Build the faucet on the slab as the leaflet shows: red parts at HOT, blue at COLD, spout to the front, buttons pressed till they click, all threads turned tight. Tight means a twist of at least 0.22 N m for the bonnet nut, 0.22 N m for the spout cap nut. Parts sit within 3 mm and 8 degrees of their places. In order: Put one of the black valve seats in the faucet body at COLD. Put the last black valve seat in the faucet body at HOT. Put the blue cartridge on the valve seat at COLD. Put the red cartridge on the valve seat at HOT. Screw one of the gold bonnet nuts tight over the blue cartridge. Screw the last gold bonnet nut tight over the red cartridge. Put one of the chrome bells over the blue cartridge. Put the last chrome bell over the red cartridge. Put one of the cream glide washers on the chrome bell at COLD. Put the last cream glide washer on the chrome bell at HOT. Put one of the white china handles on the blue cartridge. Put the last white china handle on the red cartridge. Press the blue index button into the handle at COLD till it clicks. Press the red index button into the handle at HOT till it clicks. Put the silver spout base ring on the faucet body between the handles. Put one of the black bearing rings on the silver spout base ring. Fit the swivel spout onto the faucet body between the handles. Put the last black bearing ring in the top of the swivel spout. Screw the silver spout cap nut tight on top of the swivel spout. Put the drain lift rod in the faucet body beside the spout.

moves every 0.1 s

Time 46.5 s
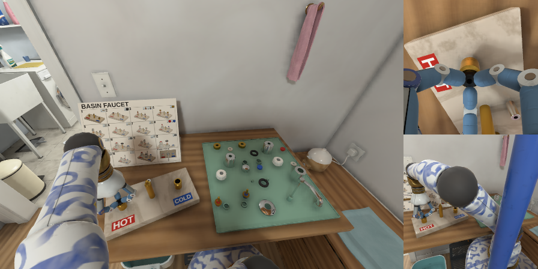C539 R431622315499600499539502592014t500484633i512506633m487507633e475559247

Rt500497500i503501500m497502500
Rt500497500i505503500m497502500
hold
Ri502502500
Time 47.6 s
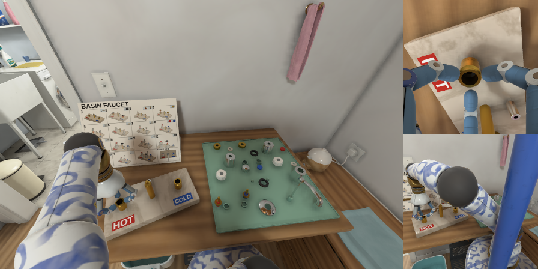C539 R431622315499600499539502592031t500476636i520512636m480512636e475559247

Rt500449512i547527512m453527512
Rt500458504i541524503m459524503
Rt500471498
Rt500487497
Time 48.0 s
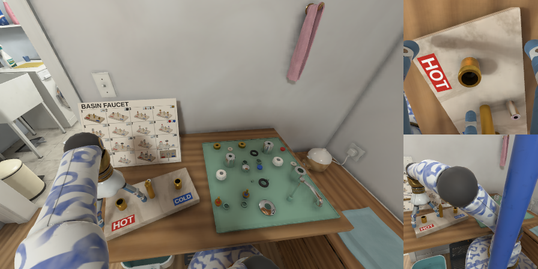C539 R431622315499600499539502592142t500421648i569540648m431540648e475559247

hold
hold
Re503496503
R500500501e510488508
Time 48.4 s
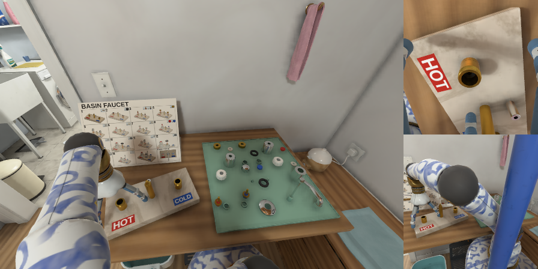C539 R431623315499600499539502592142t500418646i571541647m429541647e475558247

Re516482513
Rt500501500e518481514
R500497500t500507500i495497499m505497499e514486511
R500494500t500513500i490494499m510494499
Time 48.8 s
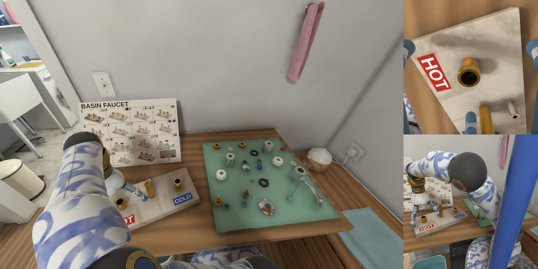C539 R431622315499600499539502592140t500423647i567539647m433539647e481551253

R500489500t500512500
R501484500t500509500i491495500m509494500
R502479500t500506500i490494500m510494500
R503474500t500504500i489494500m511494500
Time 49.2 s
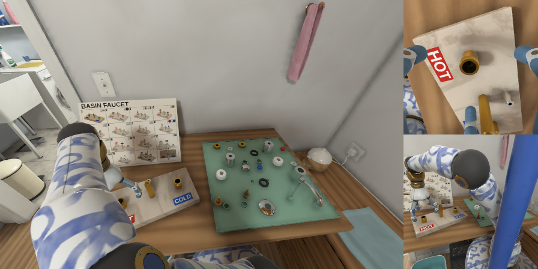C539 R431614315499600499539502592112t500435647i555532647m445532647e483549253

R505471501t500505500i490494500m510494500
R508469501t500506500i490494500m510494500
R512469502t500507500i490494500m511494500
R516471502t500508500i490494500m510494500
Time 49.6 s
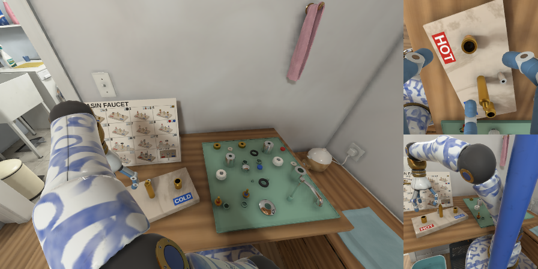C539 R435601316498600499539501592088t500442647i543525647m458525647e488546254

R521475502t500509500i490494500m510494500
R525479502t500509500i490494500m510494500
R529485503t500509500i490494500m510494500e524486501
R532491504t500510500i489494500m511494500
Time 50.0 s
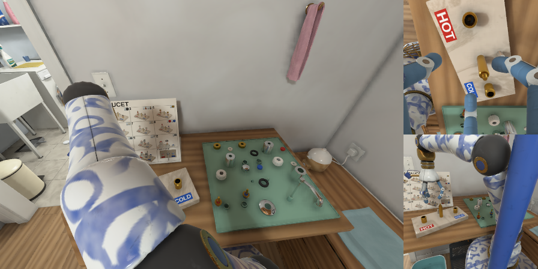C539 R447593317498600499539502592063t500453647i531518647m469518647e496541255

R533495504t500512500i489494500m511494500
R533499504t500512500i489494500m511494500
R534503504t500512500i490494500m510494500
R534505504t500512500i495497500m505497500e527491499
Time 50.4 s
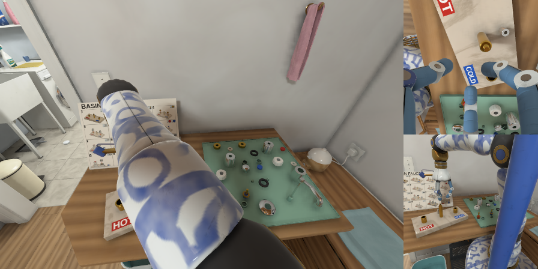C539 R461593319498600499539502592035t500468647i519511647m481511647e508536254

R533506503t500512500i496498500m504498500e524493498
R533507503t500502499i497498499m503498499e514498492
R533507503t500503498i493496497m507496497e505501487
R533507503t500503500i499500500m501500500e501502486
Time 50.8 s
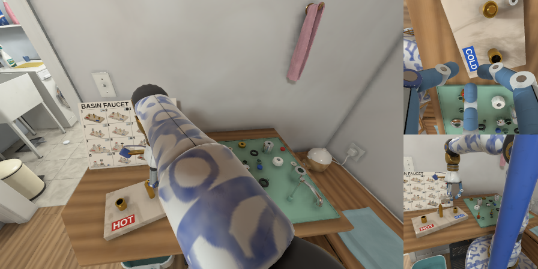C539 R475597321498600499539502592022t500475646i514508645m486508645e515534251

R533507504t500503501m499501501e504500490
R533507504t500503501e508499494
R533508504t500501500i500499500m500499500e506500494
R533508503t500504498i495497497m505497497e505501494
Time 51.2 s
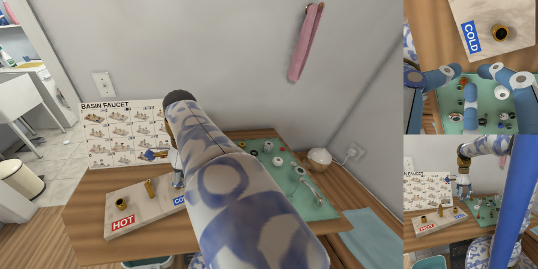C539 R490600323498600499539502592022t500479647i515509646m485509646e518535247

R533507503t500502500i501500500m499500500e508499496
R533507504e507499498
R533508504
R532508503
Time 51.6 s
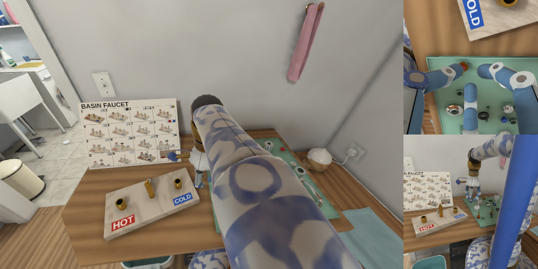C539 R502603325498600499539502592021t500481647i516509646m484509646e520534246

R532507503
R533507504
R533507504
R533508504
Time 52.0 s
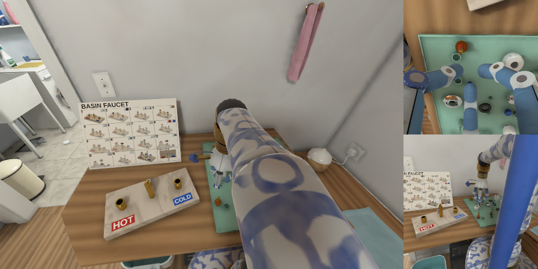C539 R518607327498600499539502592022t500481647i516509646m484509647e521534246

R533509503
R533508503
R532508503500500498500
R529509503
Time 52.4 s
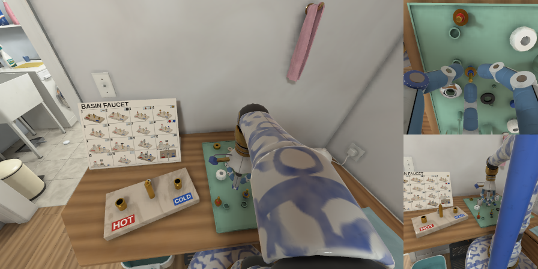C539 R530610328498600499539502592022t500481647i516509646m484509647e523533249

R526509504
R523508503
R518508502
R513508501
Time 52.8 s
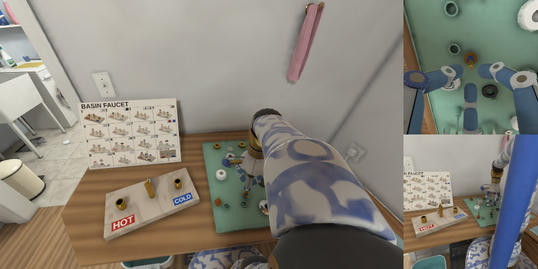C539 R541615330499600499539501592022t500481647i516509646m484509647e525533252

R507508501
R503507500
R500504500
hold
